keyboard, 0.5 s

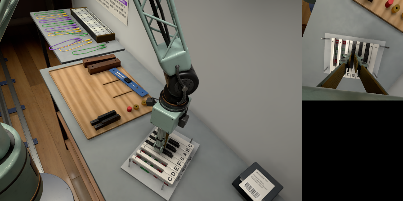R 125 664 450, 0 100 0, 54 0 84, 12. Base. Camera 732, 9 69 72, 99 -13 0

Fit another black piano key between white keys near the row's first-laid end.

> z15
